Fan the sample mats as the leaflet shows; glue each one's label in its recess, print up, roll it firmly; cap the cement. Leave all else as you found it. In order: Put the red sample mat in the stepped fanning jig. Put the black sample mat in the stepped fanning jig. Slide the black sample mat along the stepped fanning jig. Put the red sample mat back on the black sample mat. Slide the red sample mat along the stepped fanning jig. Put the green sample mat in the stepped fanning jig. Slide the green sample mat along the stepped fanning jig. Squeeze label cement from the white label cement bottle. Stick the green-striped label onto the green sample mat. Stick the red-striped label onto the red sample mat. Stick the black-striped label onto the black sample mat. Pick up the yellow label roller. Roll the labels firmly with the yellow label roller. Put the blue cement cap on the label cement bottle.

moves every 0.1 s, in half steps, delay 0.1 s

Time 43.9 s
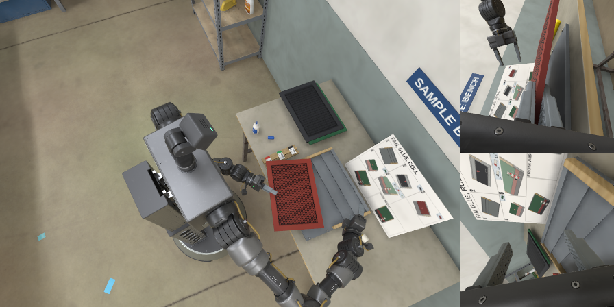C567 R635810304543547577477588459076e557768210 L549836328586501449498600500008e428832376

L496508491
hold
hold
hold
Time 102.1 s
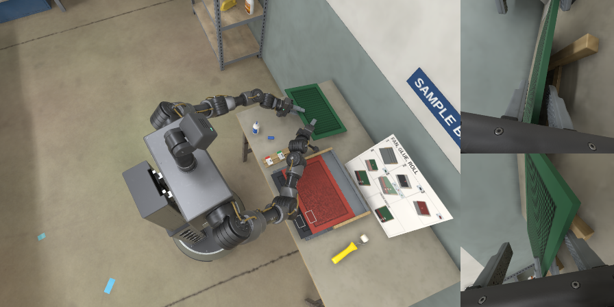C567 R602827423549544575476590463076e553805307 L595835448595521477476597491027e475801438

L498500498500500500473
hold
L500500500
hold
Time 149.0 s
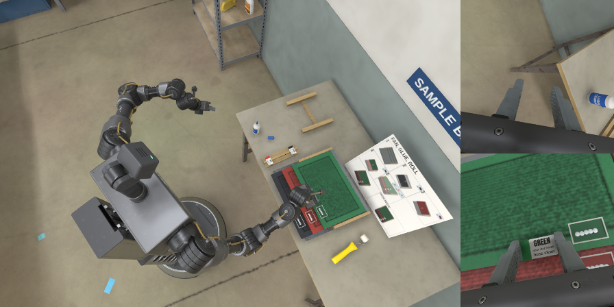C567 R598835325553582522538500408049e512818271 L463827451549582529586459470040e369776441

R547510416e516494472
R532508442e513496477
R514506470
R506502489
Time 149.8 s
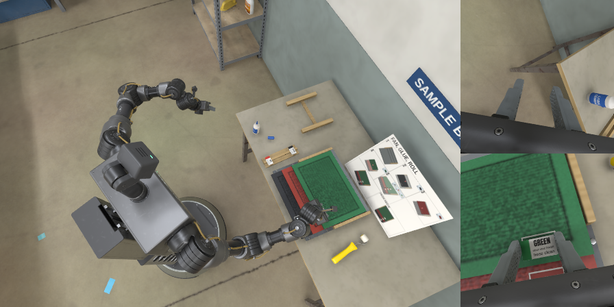C567 R607837310553582521537500407049e514818267 L463827451549582529586459470040e369776441

R507522503502500500500
R507526503
R504522501
hold
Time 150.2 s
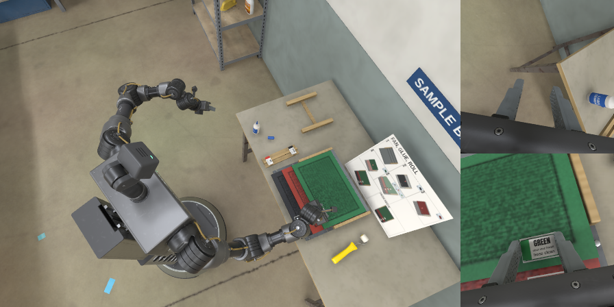C567 R608841310553582521537500407049e515818265 L463827451549582529586459470040e369776441

R500504500
hold
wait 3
R500502500500500498510
R500502500500500498509
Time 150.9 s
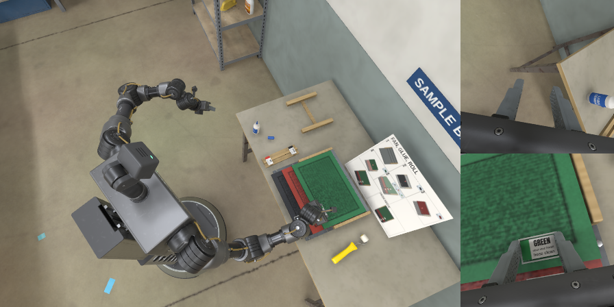C567 R608842310553582521537500407049e515818264 L463827451549582529586460470040e369776441

hold
hold
hold
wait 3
R496478499
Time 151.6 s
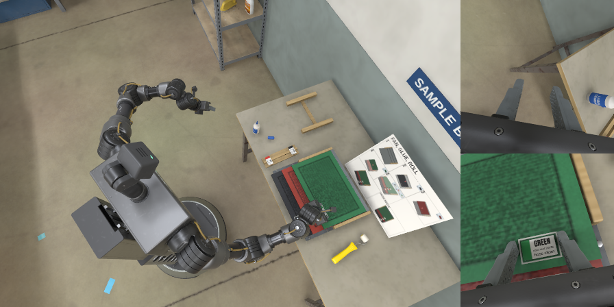C567 R608843310554581521537500407058e515818263 L463827451549582529586459470040e369776441

R490456500500500500506
R471444518
R450452542
R425470571498498502500
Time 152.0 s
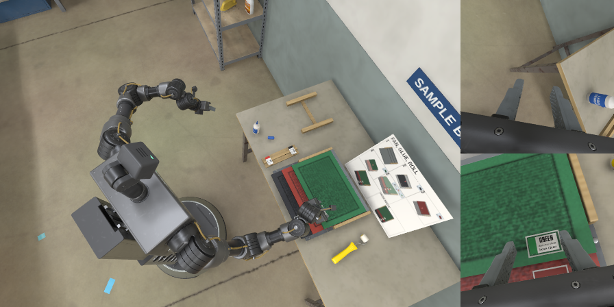C567 R605835312554581522537500407064e514818267 L463827451549582529586460470040e369776441

R407488592
R400500603500498500500
R398504604500498500500
R398506604
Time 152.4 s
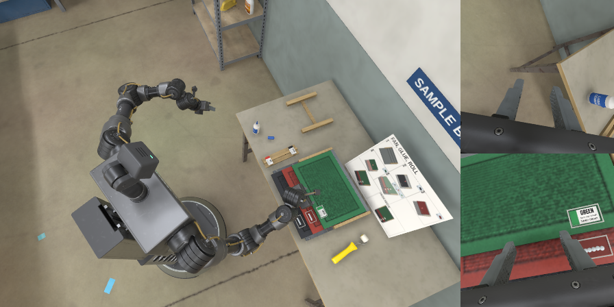C567 R587832329554582521538499407064e509820271 L463827451549582529586459470040e369776441

R398508606
R398510608500498500500
R398512608
R398516608500496502500
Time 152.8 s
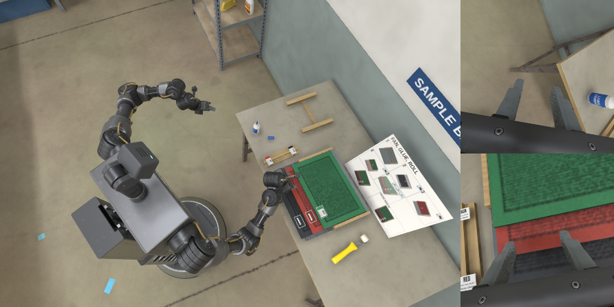C567 R567834350554581522539499408064e511819272 L463827451549582529586460470040e369776441

R402518607
R406522606
R417524598
R437524577
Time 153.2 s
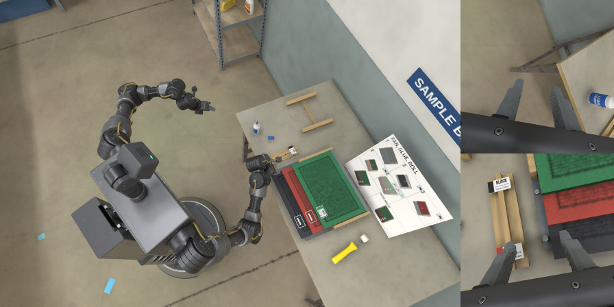C567 R547838372553582522540499408064e514813286 L463827451549582529586460470040e369776441

R460520554502498500500
R480512529
hold
hold
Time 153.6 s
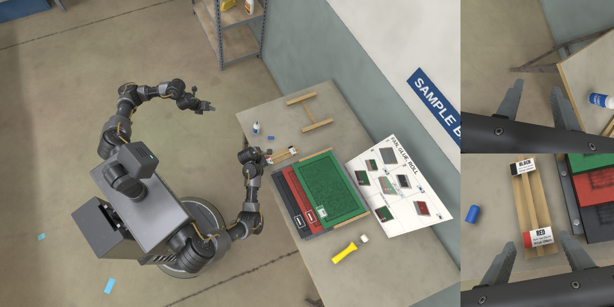C567 R541841379553581523540500408064e514811291 L463827451549582529586459470040e369776441

hold
hold
R507510503498498502500
R513522505
R518528506
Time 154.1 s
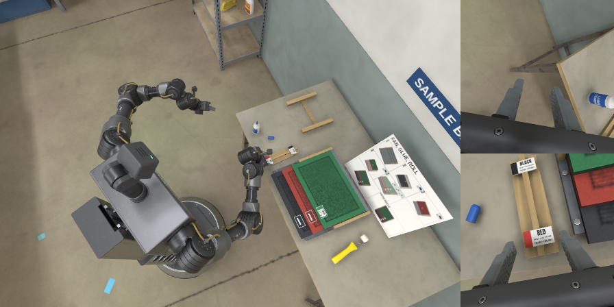C567 R542841380553582523541500409064e514811292 L463827451549582529586459470040e369776441

R518524506
R513520505
R509514504
R506508501
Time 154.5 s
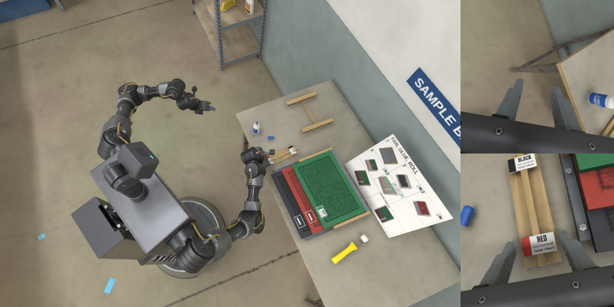C567 R545846381552582523541500409064e515809292 L463827451549582529586460470040e369776441

hold
hold
R500500500500500500481
hold
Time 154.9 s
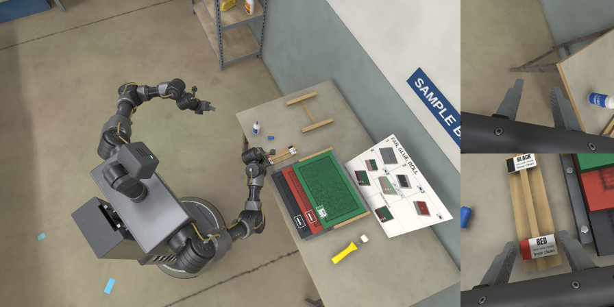C567 R546847381552582523541500409064e516809292 L463827451549582529586459470040e369776441

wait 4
R500500500500500500495
hold
hold
R500476500
R503454493
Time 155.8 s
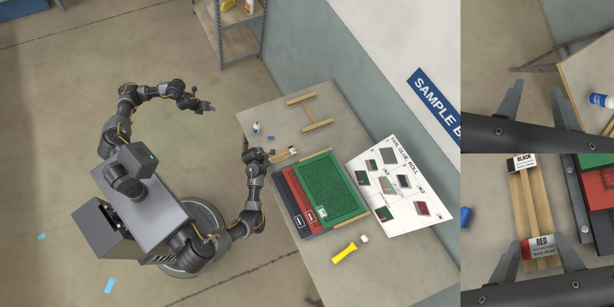C567 R546848381552582523541499409049e516809292 L463827451549582529586459470040e369776441

R520444467
R541454432
R564470398500502500500
R578482377e485540411
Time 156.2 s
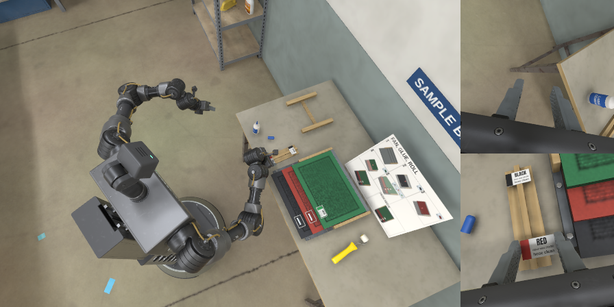C567 R549839376552582523541500409049e514812289 L463827451549582529586459470040e369776441

R584492367500504500500
R585496363
R583498363
R583500363500502498500
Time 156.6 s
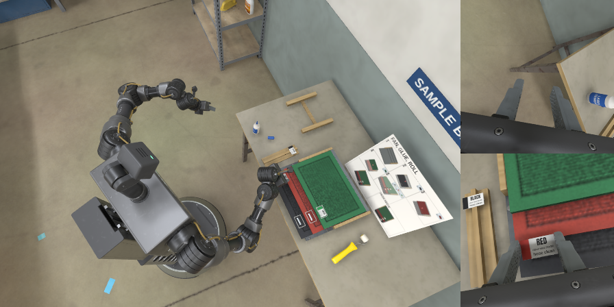C567 R564836351551583523540501408049e509820273 L463827451549582529586459470040e369776441

R583504363
R584506365500504498500
R580510370
R578514377
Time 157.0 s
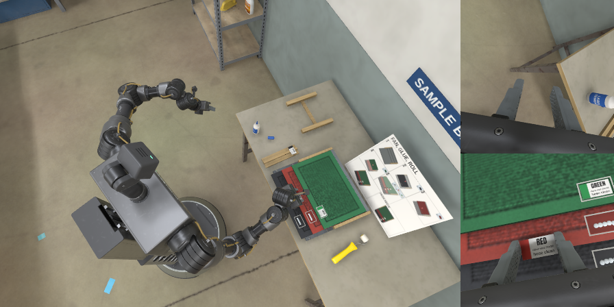C567 R580837325552582523539501408049e501824268 L463827451549582529586459470040e369776441

R561516401
R541514434500502500500
R521508465
R510502488
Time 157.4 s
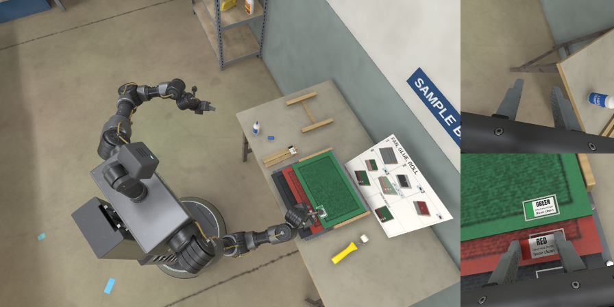C567 R592839305553582522538500408049e500825269 L463827451549582529586460470040e369776441

hold
hold
hold
R502510502
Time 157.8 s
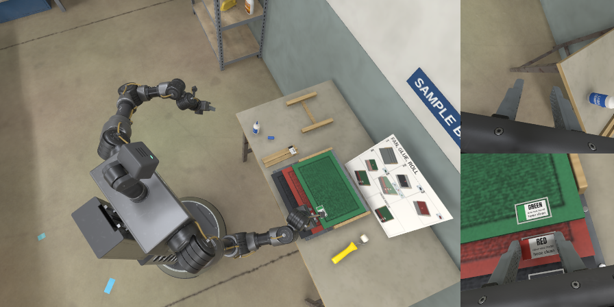C567 R593840304553582522538500407049e501824269 L463827451549582529586459470040e369776441

R504520501498500498500
R504526499
R502522500
R500512500
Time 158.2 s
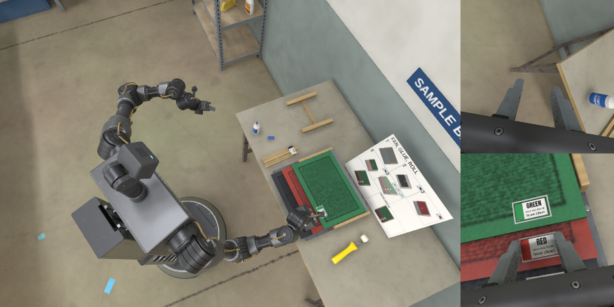C567 R594844304553582521538499407049e502825262 L463827451549582529586460470040e369776441

hold
hold
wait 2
R500502500502502500500
R500504502502502500510
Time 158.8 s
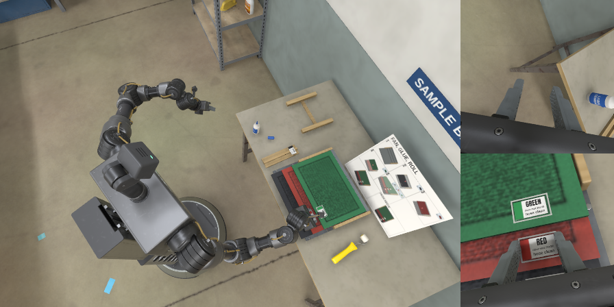C567 R594844304553582521538499407049e502825262 L463827451549582529586460470040e369776441

R500504502502502500509
hold
R500500500
hold
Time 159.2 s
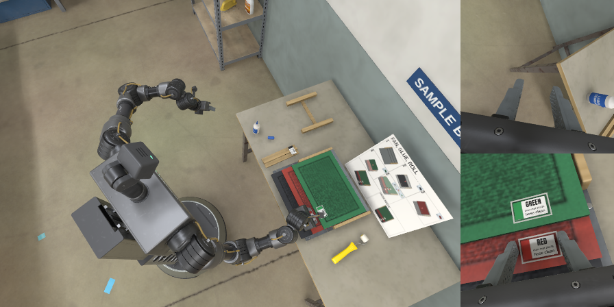C567 R594845304554582521536500407058e502825261 L463827451549582529586459470040e369776441

hold
R498478498
R492458502500500500506
R487446523
R479452556498498500500
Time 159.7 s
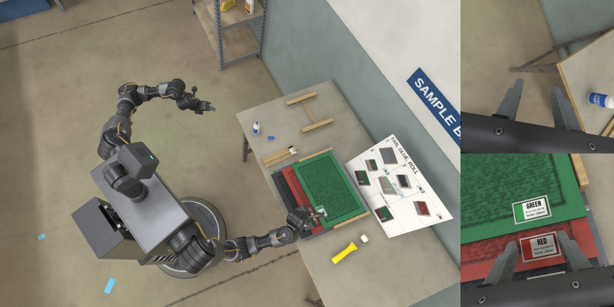C567 R594841304554582521536500407061e501825265 L463827451549582530586460470040e369776441

R475466593
R471482621500498500500
R469496633500498502500
R469500640
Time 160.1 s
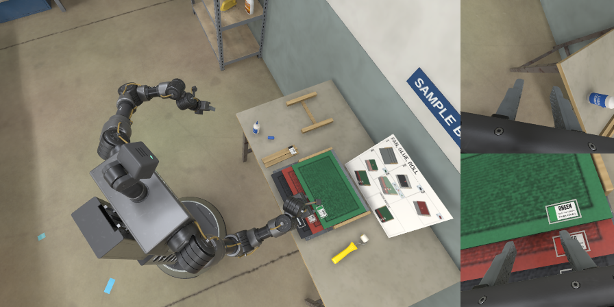C567 R589834320554582521537500407064e505822269 L463827451549582529586459470040e369776441

R467502640500496500500
R467504640
R469508640
R471508641502498502500
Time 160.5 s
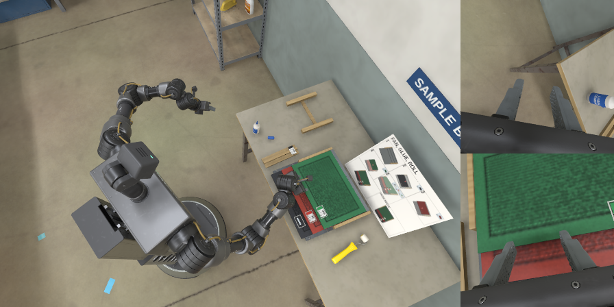C567 R582835350553582522539499408064e519813277 L463827451549582530586460470040e369776441

R471512641500496502500e523450589
R473514641e513448597
R476518634
R481520623502498500500
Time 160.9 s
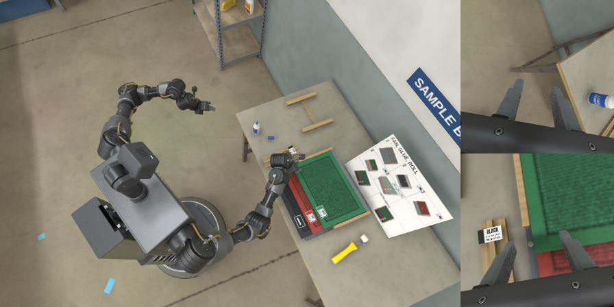C567 R577837374552582522540499408064e522805291 L463827451549582530586460470040e369776441

R486520597502496500500
R492516567
R497508533
hold
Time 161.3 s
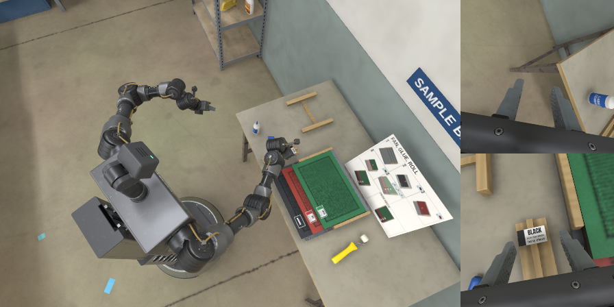C567 R574841394552582523541499409064e521794309 L463827451549582529586459470040e369776441

hold
R500500500
hold
R505506503
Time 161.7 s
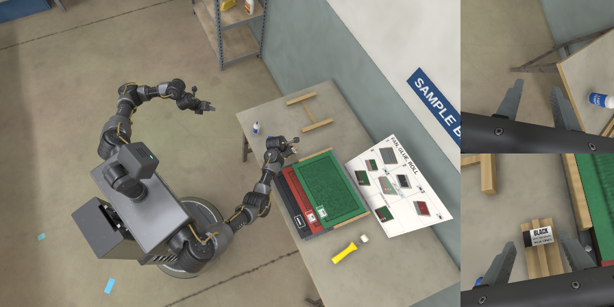C567 R575841395552582524542500409064e521794309 L463827451549582529586459470040e369776441

R510516506
R516524509
R516528507
R515522505
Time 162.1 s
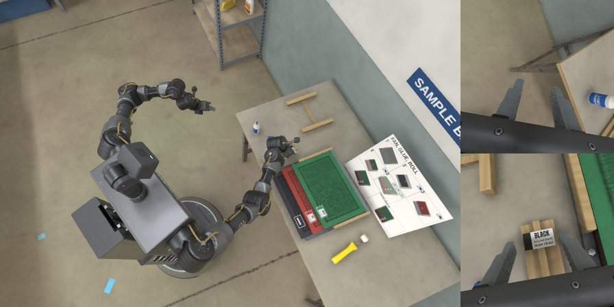C567 R576844396552582524542500409064e521792310 L463827451549582529586459470040e369776441

R511518504
R507510505
R502506502
hold
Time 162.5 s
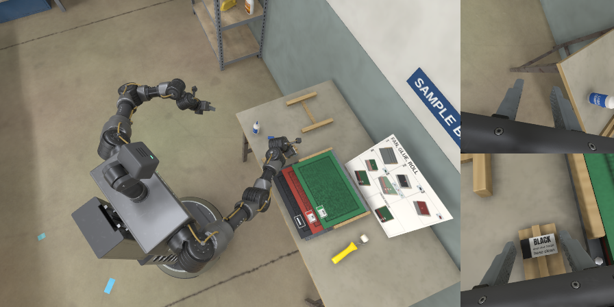C567 R579848397552582524542500409064e520790313 L463827451549582529586460470040e369776441

hold
R500500500502500500481
hold
R500500500500500500500
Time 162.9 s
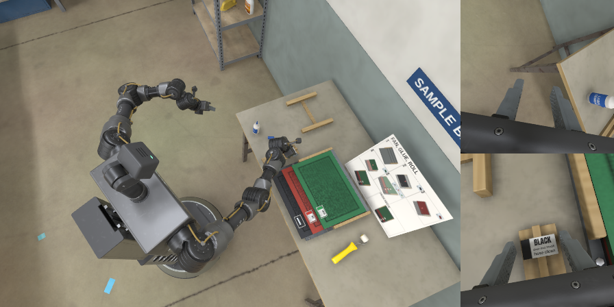C567 R579848397552582524542500409059e520790313 L463827451549582529586459470040e369776441

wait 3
R500500500500500500495
hold
hold
R500478500
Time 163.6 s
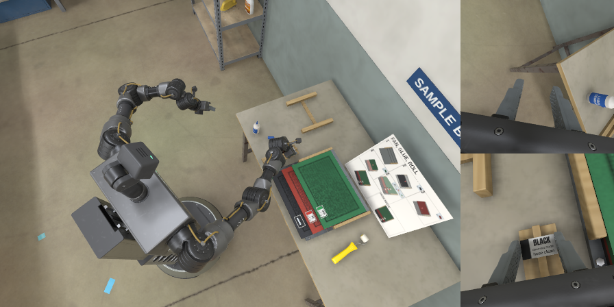C567 R579848397552582524542500409049e520790313 L463827451549582529586459470040e369776441

R501458494
R501446465
R501456430500502500500
R503472389
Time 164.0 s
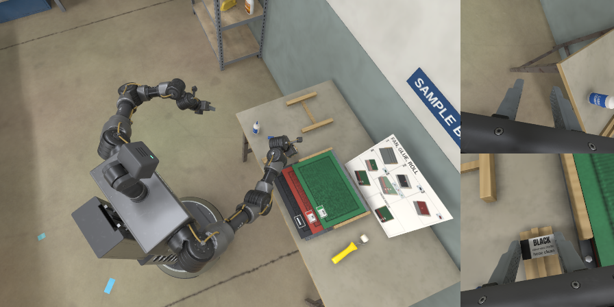C567 R578840393552582524542500409049e522791310 L463827451549582529586459470040e369776441

R502486367e494580385
R502496350
R500498349498504500500
R502502346498504500500
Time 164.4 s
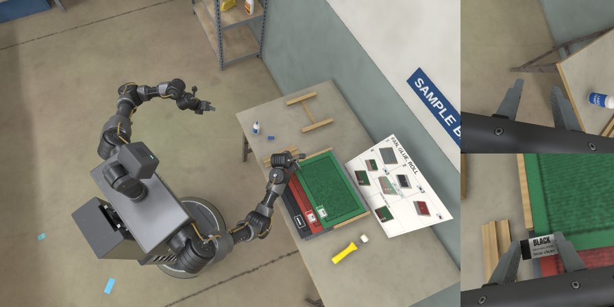C567 R579837364552582524541501409049e521809283 L463827451549582529586460470040e369776441

R502504350
R502506348
R502506350500502500500
R501510351
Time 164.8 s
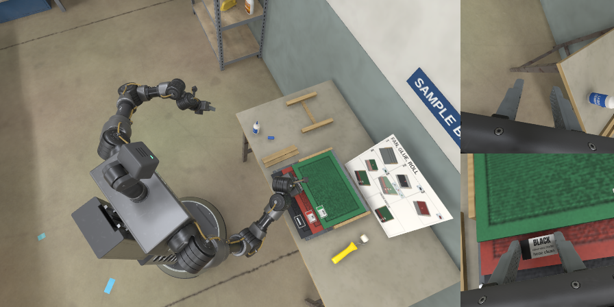C567 R579837339552582523540501408049e512819271 L463827451549582529586459470040e369776441

R501512351498504500500
R499516355
R502518365
R500518394
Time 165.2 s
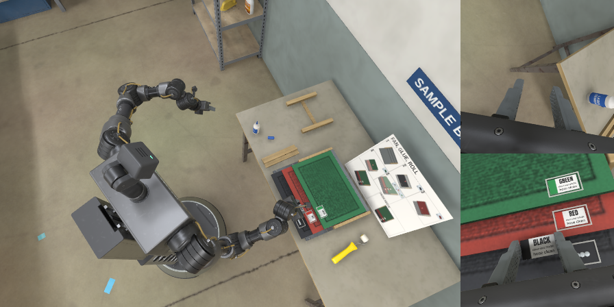C567 R579840308553582523539501408049e490828270 L463827451549582529586459470040e369776441

R498516425498502500500
R500510461
R501506484500502500500
hold
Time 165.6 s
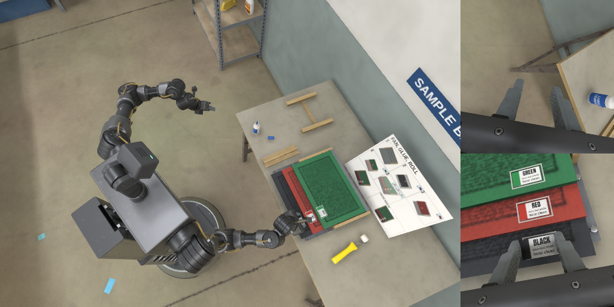C567 R579842298553582522538500407049e485828275 L463827451549582529586459470040e369776441

hold
hold
R503508503
R505518503500500498500
R504522501
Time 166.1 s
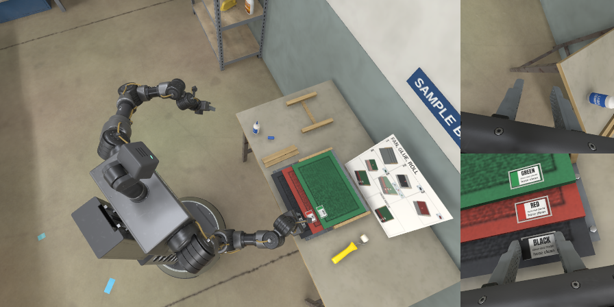C567 R579842298553582522538500407049e485828273 L463827451549582529586459470040e369776441

R502520500
R500512502e497504484
Re495502495
hold
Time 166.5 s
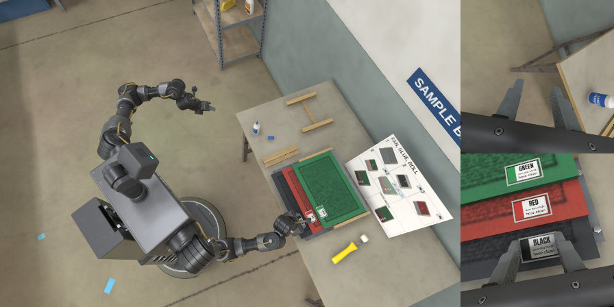C567 R580846298554582521538500407049e486829264 L463827451549582529586460470040e369776441

hold
hold
hold
R500502500
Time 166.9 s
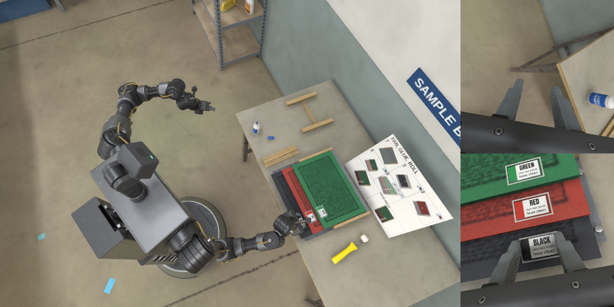C567 R580846299554582522538500407049e486829264 L463827451549582529586459470040e369776441

R500504500498502502510
R502504498498502502509
hold
hold
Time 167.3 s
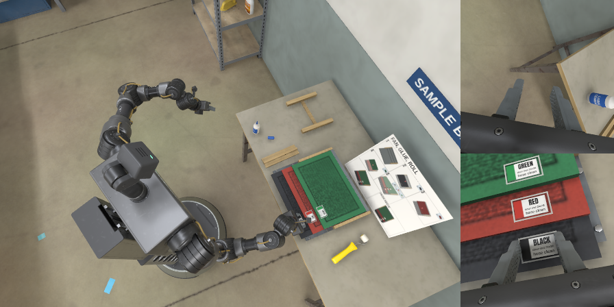C567 R580847299553582520537499407049e487829263 L463827451549582529586459470040e369776441

hold
hold
hold
Re509498496
Re520496490
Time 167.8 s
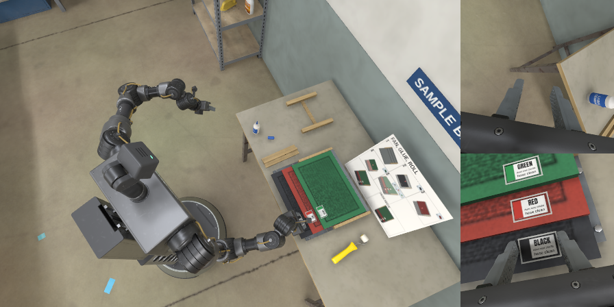C567 R580847298553582521537500407058e487829263 L463827451549582529586459470040e369776441

Re527494484
Re529492482
R500500500e530492479
Re533490474
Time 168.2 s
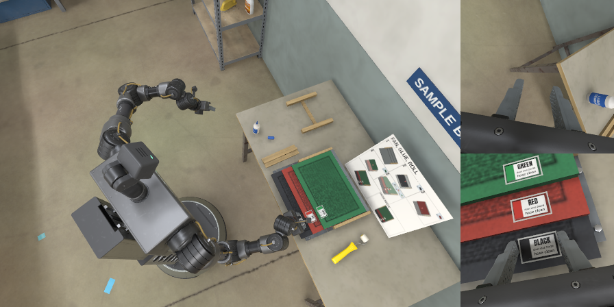C567 R580847298553582520537499407058e491828260 L463827451549582529586459470040e369776441

Re536488470
Re538486465
Re542484456
Re544480448
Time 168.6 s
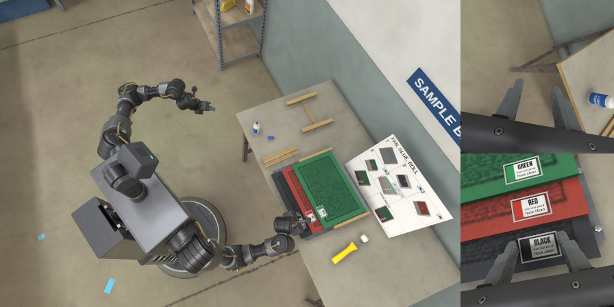C567 R580847298553582520537499407058e498826254 L463827451549582529586459470040e369776441

Re549474440
Re550468436
Re554462435
Re553458433
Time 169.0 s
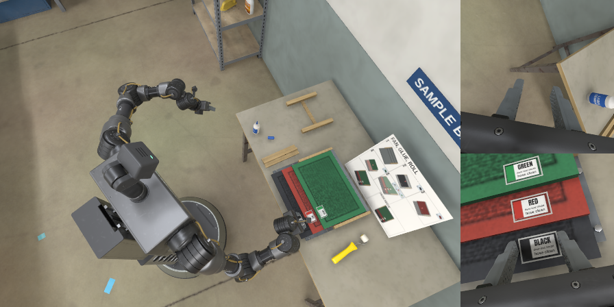C567 R580847299553582520537499407058e509819239 L463827451549582529586459470040e369776441

Re554452437
R500500502502498500500e561440432
Re565432431
Re553440452
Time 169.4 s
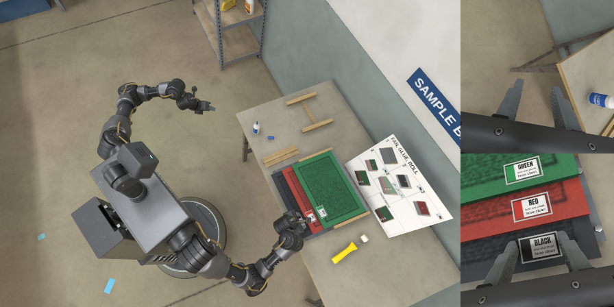C567 R580847298554582520537499407058e517812230 L463827451549582529586459470040e369776441

Re553436460
Re552434466
Re552432475
Re549434481
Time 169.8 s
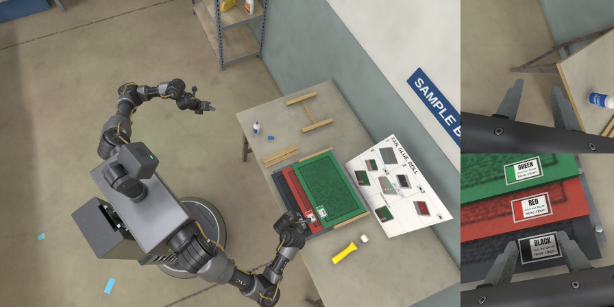C567 R580847299553582521537500407058e527800222 L463827451549582529586459470040e369776441

Re547436488
Re541440493
Re538440496
Re535442501
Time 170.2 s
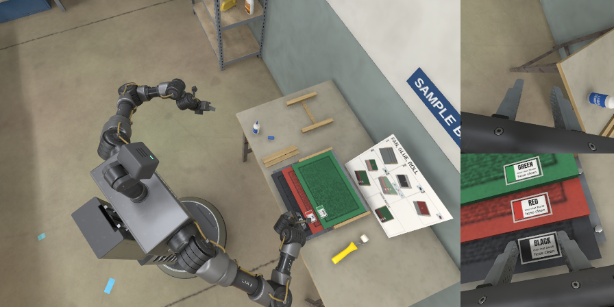C567 R580847299553582521537500407058e538785219 L463827451549582529586459470040e369776441

R498494498e531448503
R493474497e523460503
R485454499
R463442510504498501500
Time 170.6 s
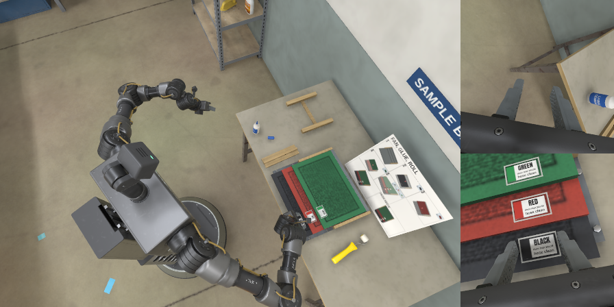C567 R580845298553582521537500407058e542778219 L463827451549582529586460470040e369776441

R436450524508498500496
R403472543513496501500e517502539
R382500560515496501500e525504568
R372518571515496503500e532504600
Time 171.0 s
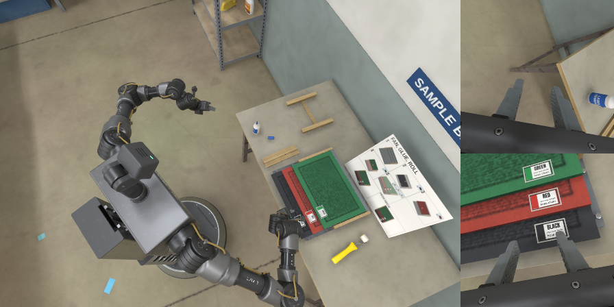C567 R568836302553581526538505408054e544776223 L463827451549582530586460470040e369776441

R379526567515496503500e530504620
R405524553511496504500e524500613
R434518537509498502500e521490600
R449514529507498503500e522468604
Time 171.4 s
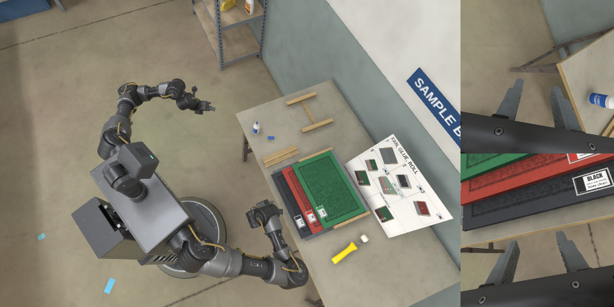C567 R545840315551578536541515410054e551776247 L463827451549582529586459470040e369776441

R451514527507498503500e526444631
R453514527505498503500e521426663
R453514527507498503500e500420692
R465510520505498503500e477428679
